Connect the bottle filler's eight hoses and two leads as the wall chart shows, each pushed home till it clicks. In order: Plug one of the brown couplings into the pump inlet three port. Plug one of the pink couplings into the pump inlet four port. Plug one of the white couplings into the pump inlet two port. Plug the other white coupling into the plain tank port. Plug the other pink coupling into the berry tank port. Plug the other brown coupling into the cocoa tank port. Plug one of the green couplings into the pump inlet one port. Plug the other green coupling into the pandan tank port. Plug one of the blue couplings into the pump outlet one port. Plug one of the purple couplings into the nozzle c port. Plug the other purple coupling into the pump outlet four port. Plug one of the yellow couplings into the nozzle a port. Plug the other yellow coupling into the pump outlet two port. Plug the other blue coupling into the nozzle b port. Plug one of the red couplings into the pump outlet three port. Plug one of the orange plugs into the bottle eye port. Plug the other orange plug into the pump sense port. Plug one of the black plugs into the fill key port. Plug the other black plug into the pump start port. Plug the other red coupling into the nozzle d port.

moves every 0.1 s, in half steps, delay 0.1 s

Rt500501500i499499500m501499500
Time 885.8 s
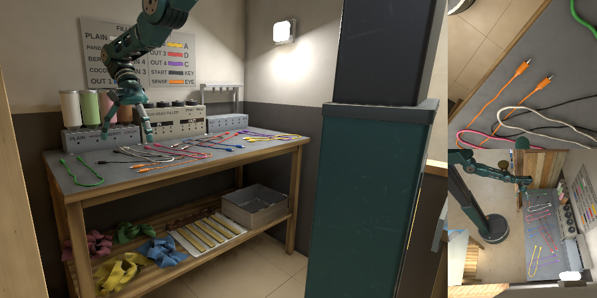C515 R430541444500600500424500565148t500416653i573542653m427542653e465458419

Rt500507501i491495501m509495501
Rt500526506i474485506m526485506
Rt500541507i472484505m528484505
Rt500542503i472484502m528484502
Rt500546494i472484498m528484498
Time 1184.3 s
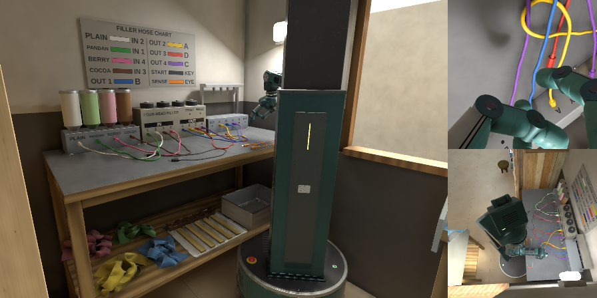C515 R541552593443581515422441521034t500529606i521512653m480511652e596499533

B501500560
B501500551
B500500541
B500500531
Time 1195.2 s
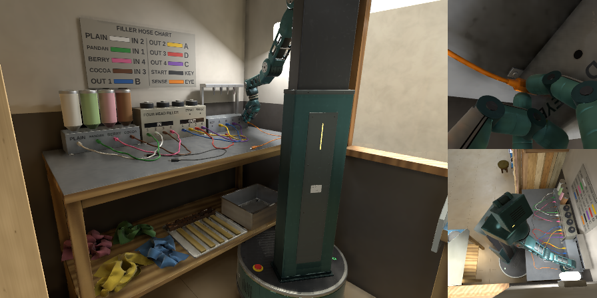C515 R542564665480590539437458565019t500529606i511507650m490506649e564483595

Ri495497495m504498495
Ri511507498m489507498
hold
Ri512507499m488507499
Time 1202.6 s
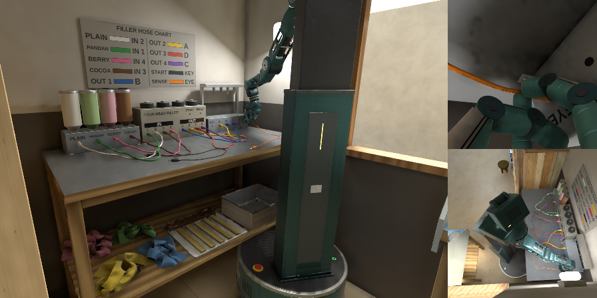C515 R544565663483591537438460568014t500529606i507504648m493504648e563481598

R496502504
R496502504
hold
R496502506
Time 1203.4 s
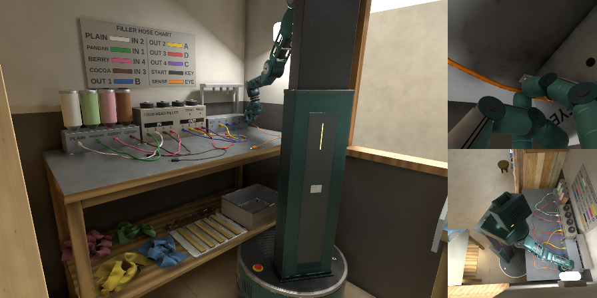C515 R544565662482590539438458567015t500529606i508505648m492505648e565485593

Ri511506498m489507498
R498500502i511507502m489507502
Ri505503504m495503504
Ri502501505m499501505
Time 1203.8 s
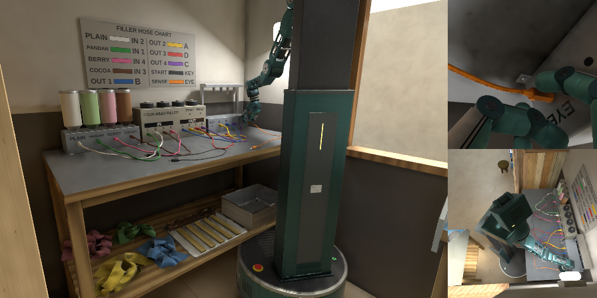C515 R543566663481590539438458567036t500529606i521512648m478512648e565484594

Ri498499503
Ri498499502
Rm502499501
hold
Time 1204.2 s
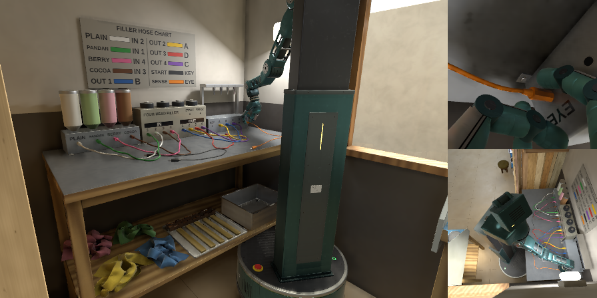C515 R544566663481590539438458567036t500529606i521512652m479512652e565484594

hold
hold
R509482486499496514500
R515464469501490526500
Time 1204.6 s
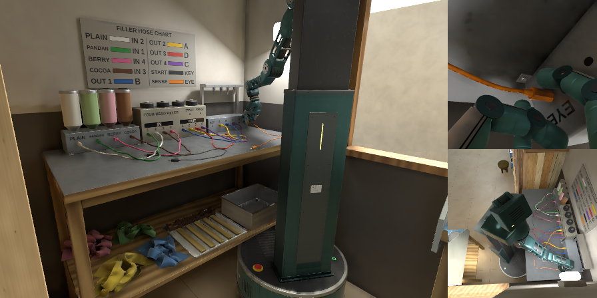C515 R543565663480590539439457566034t500529606i521512652m480512653e565484594

R514464438501476524500
R509472414501462518500
R502480400502454510500
R496486396502450506500
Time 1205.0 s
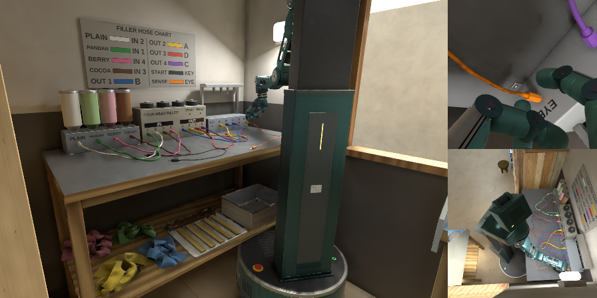C515 R546558648459585533434447553034t500529606i521512652m480512653e574494578

R494488398502448504500
R494488398502448504500
R496488398500448504500
R496488398500448504500
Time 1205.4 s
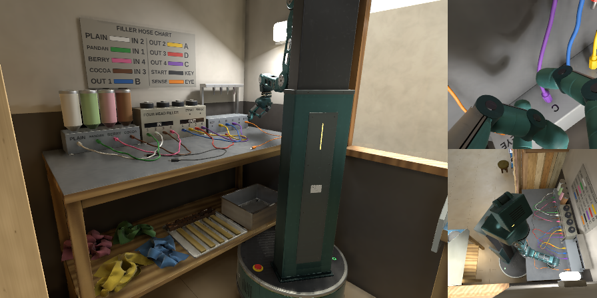C515 R544555625447583516420444524034t500529606i521512652m480512653e578500559

R494488400500448504500
R492490406500452506500
R493492426500462504500
R496496450500474502500
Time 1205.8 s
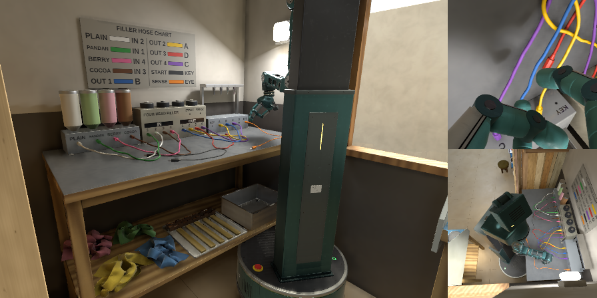C515 R542553604442581495419442494034t500529606i521512652m480512653e583501544

R497498476498486502500
hold
R500500502
hold
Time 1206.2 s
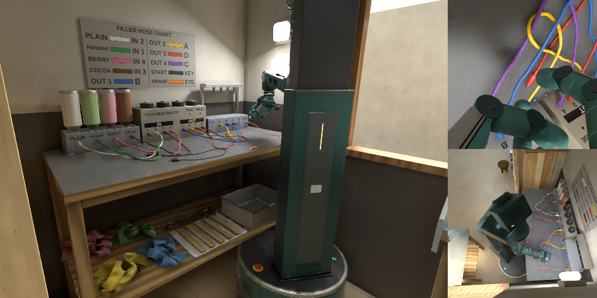C515 R542552599442581490420441487034t500529606i521512652m480512653e584501541

B499500500
B491500500
B479500500
B472500500
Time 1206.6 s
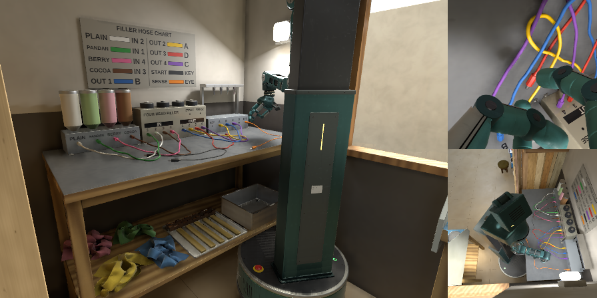C515 R542552597442581489420441487034t500529606i521512652m480512653e584501540

B477500500
hold
hold
hold
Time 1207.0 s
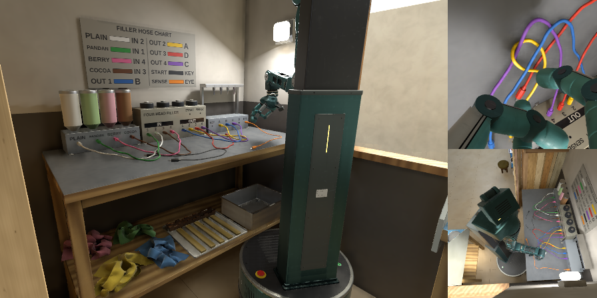C515 R544551587442581490420441486034t500529606i521512652m480512653e586501530

hold
hold
R502496490502500500500
hold
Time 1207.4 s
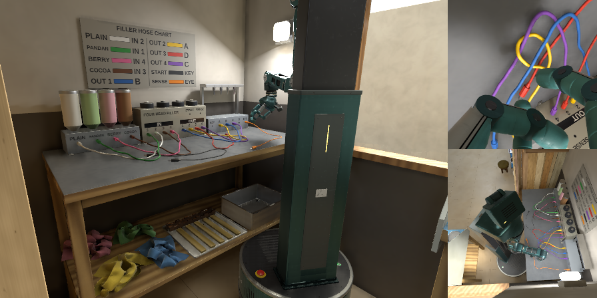C515 R543552590442581489420441487034t500529606i521512652m480512653e586501531

R500500500
hold
hold
R479500485500484500500
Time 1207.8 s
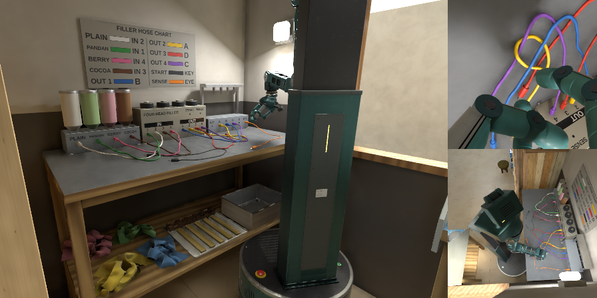C515 R544552589442581490420441487034t500529606i521512652m480512653e586501531

R459498464500468500500
R450500442500456500500
R453502422500448500500
R465504407500448500500
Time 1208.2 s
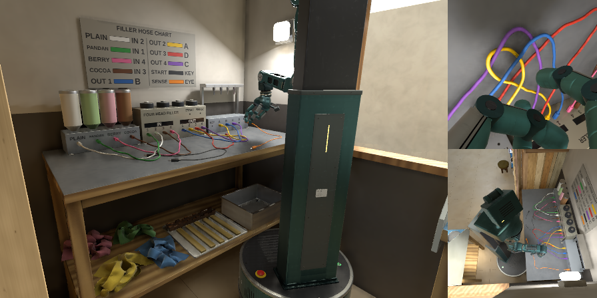C515 R535552579447581476426442467034t500529606i521512652m480512653e586501532

R484506401502454498500
R500514398506462494500
R510524396508468490500
R516532401512472488500
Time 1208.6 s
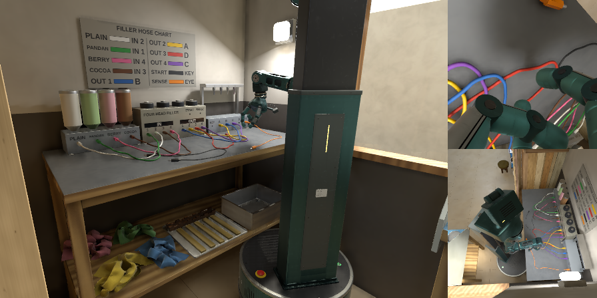C515 R533555557461584463439446442034t500529606i521512652m480512653e594500527

R517534409512474488500
R517528429510480490500
R512520450508486494500
R505508474
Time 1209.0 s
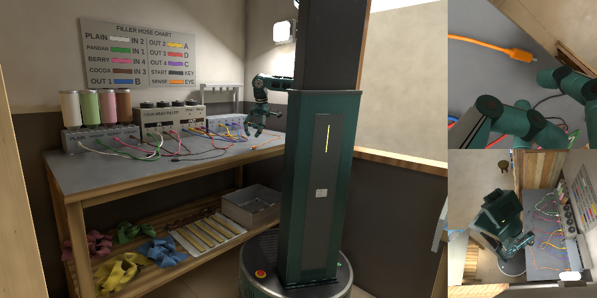C515 R537561540474590465446457428034t500529606i521512652m480512653e605498530

R502502492500498498500
hold
hold
R502516502
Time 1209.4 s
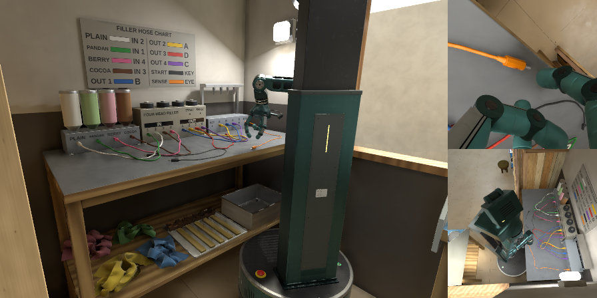C515 R537562538476591466447458427034t500529606i521512652m480512653e606498532

R506534506500498502500
R508542506
R506540504
R504536502
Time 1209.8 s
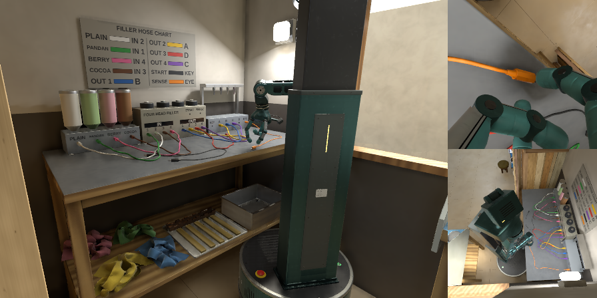C515 R538569539475590465448457426034t500529606i521512652m480512653e607498531

R502528502500500500500
R500514502
R500504500
hold
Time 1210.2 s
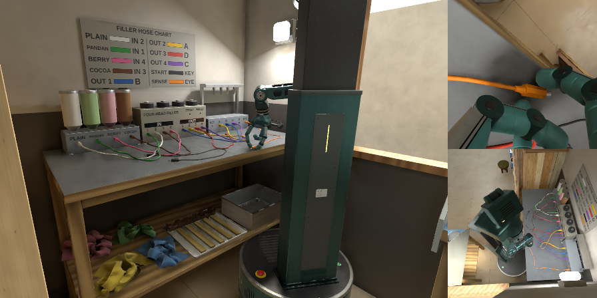C515 R538574539475590465448457426034t500529606i521512652m480512653e606498531

hold
Ri485491497m517490495
Ri478487489m522487488
Ri478487487m523487486
Ri478487484m522487483
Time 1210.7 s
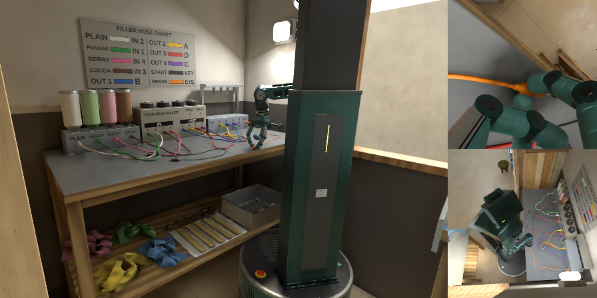C515 R538574539475590465448457426020t500529606i512507650m490506649e606498531

Ri478487483m521488483
hold
hold
hold
hold
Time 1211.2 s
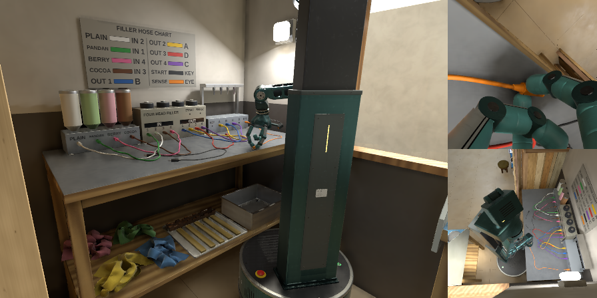C515 R538574539475590465448457426019t500529606i512507650m490506649e606498531

R500474500
R500448500498500500500
R500432500498500502500
R500426500496500502500
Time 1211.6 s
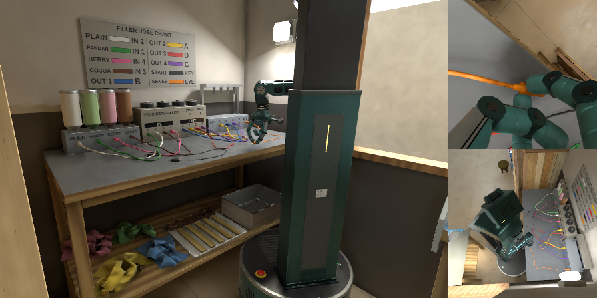C515 R539566539475590465448457426019t500529606i512507650m490506649e607497531

R498424502496500502500
R492430508496504502500
R471466531492522506500
R450506554488540512500
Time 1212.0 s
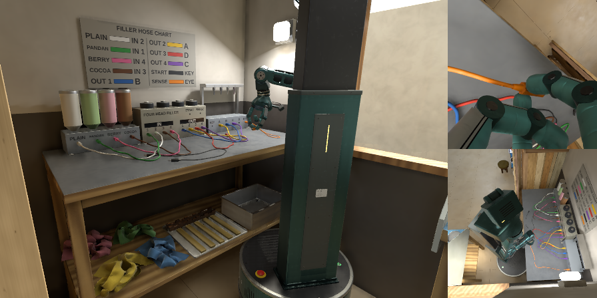C515 R537551540472589463446454430019t500529606i512507650m490506649e607497529

R438534566488548512500
R433544570490552512500
R431536569494554510500
R429526571498556508500
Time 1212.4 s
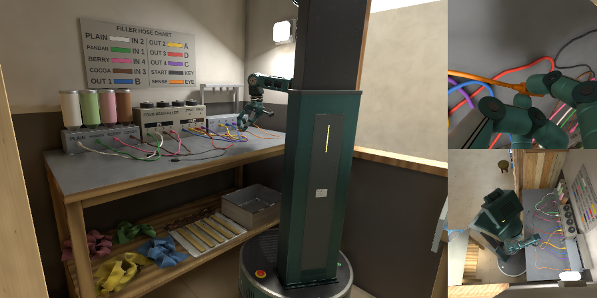C515 R523558555452582470430443458019t500529606i512507650m490506649e596500529

R427514571500558506500
R425502571500558504500
R423486571500556502500
R425472569500556502500
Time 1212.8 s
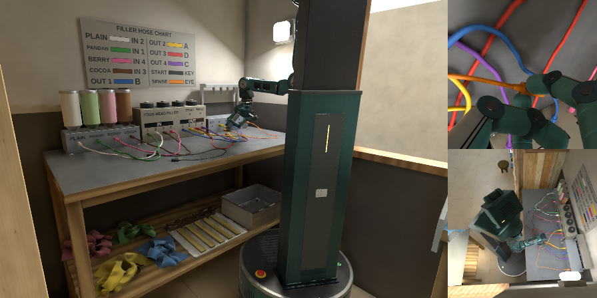C515 R506560571440580493421440491019t500529606i512507650m490506649e584501536

R430458565502554504500
R434444562502550506500
R438432556502546506500
R442428554500544504500
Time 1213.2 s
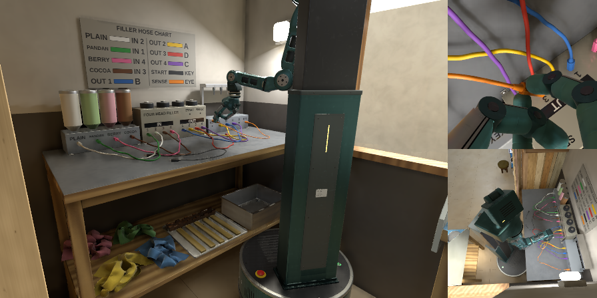C515 R491550586440578517425437521019t500529606i512507650m490506649e570499545

R446442552494546500500
R452462546486550493500
R465482539480546491500
R477500529476540491500
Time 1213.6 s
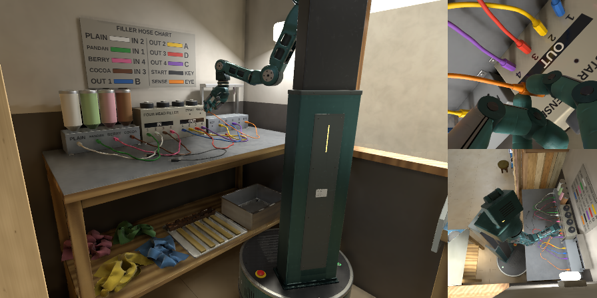C515 R480539597450581532437441550019t500529606i512507650m490506649e556494553

R487508522476532491500
R491508518480526493500
R496504510488514498500
R498500504496504500500
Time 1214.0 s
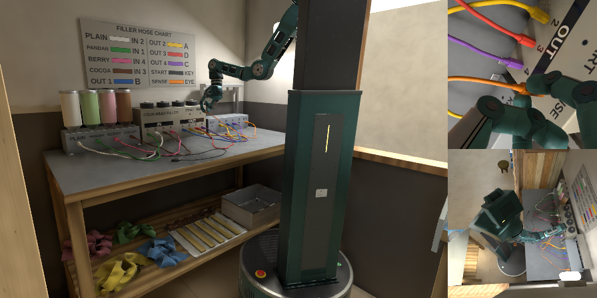C515 R478541602462588529447454572019t500529606i512507650m490506649e546488561

R500500500
hold
hold
R498506506498500498500
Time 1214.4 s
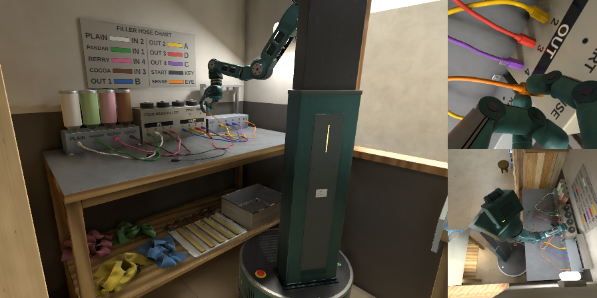C515 R478541602462588528448455572019t500529606i512507650m490506649e545487562

R494510512494500494500
R491512514492498494500
R491510514492498496500
R494506510
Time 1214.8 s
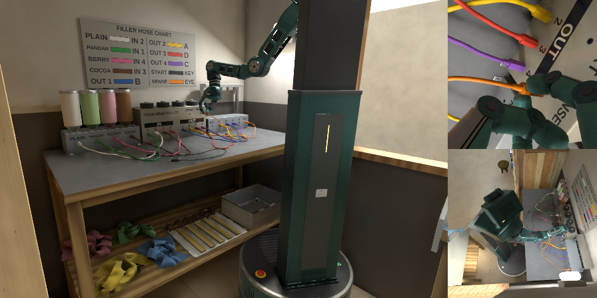C515 R476543604465591524446460574019t500529606i512507650m490506649e542484565

R494500508500500498500
R496500506
R496498506
R496500506
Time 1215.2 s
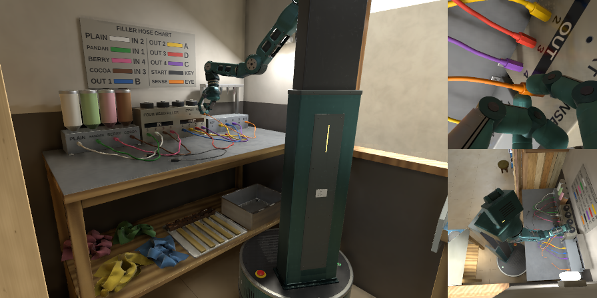C515 R475544605466591523445461574019t500529606i512507650m490506649e539482567

R496500506498500502500
R498500506494500508500
R498500506490500512500
R496498506498500502500
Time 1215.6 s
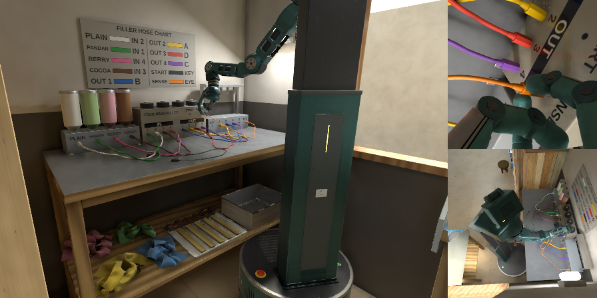C515 R474544607463591520446461575019t500529606i511507650m490506649e539481569

R494498504508500492500
R494498502508500492500
R496498502504500496500
hold
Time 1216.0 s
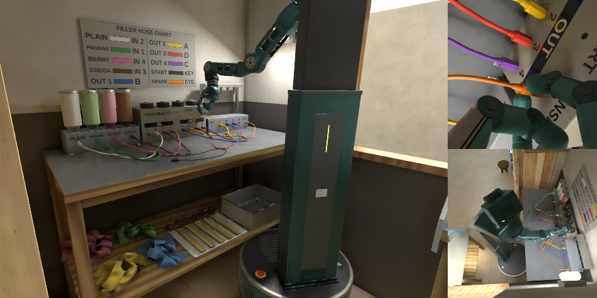C515 R474544607466591523445461574019t500529606i511507650m490506649e538480569

hold
R496498508494500510500
R494500512489500514500
R492500510504500496500
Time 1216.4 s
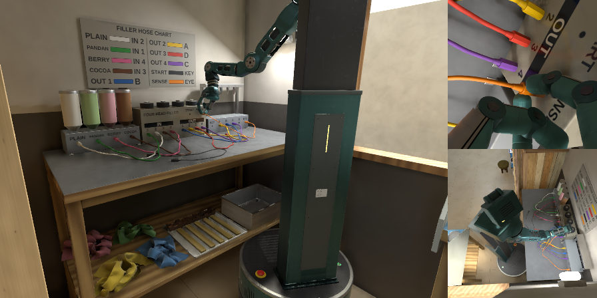C515 R474544607463591520447462575019t500529606i511507650m490506649e538480570

R488498508521500477500
R490498506513500486500
R494500506498502506500
R500500504494502510500
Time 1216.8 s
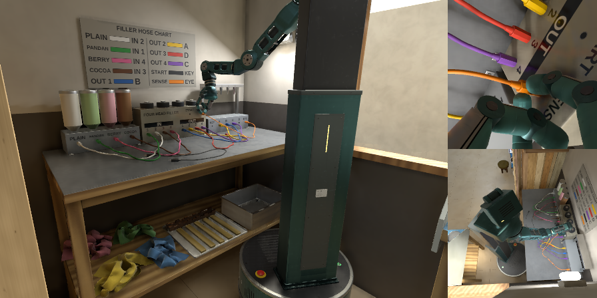C515 R473543608470592525444461573019t500529606i512507650m490506649e534477570

R504500500
R504502498
R502502498500500500500
hold
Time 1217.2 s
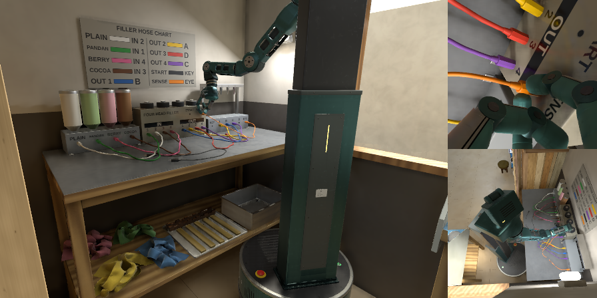C515 R473543608466591523445461574019t500529606i511507650m490506649e536479570

hold
Ri511506499m489506498
Ri511506498
Ri511506498m489506498
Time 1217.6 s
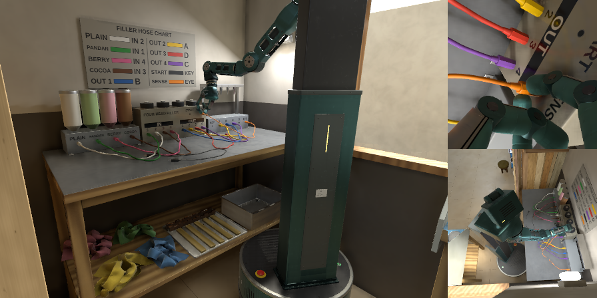C515 R473544608466591523445461574022t500529606i513508648m488507646e537479570

Ri510506501m488507502
Ri503501503m496503504
Ri499499504m500500505
R500500500
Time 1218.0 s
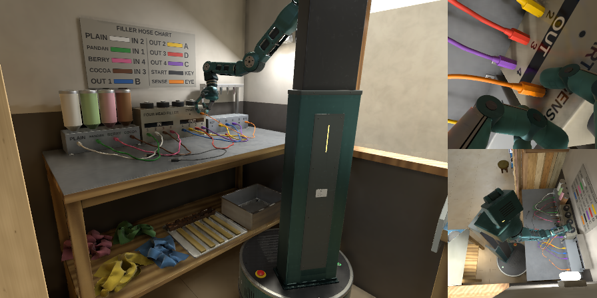C515 R473543608466591523445461574040t500529606i524514650m476514649e537479570

Ri497498502m503498502
hold
hold
hold
R506504490502500502500
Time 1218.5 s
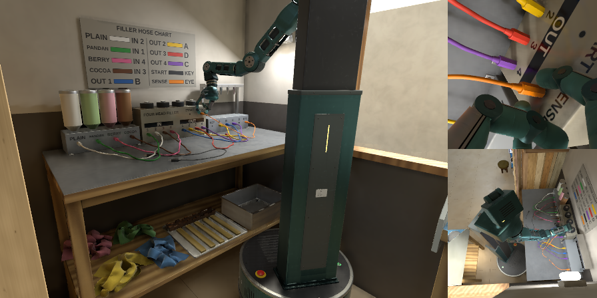C515 R473543608466591523445461574035t500529606i521512652m479512652e537479569

R513506482
R515506479504500502500
R513504482
R508502490502500502500
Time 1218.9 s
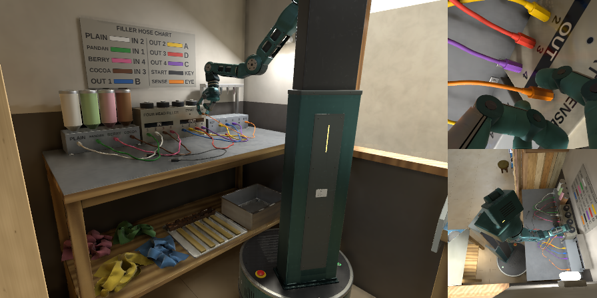C515 R475544605465590525446459573034t500529606i520512652m479512652e540483566

hold
R500502500
hold
hold
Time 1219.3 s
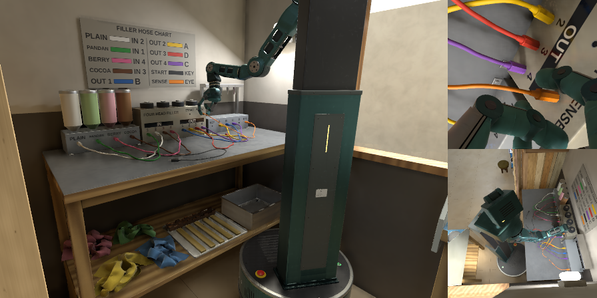C515 R476545604464590526446458573034t500529606i520512652m479512652e542484565

hold
Ri484491496m515491497
Ri481489493m519489493
Ri481489492m519489492
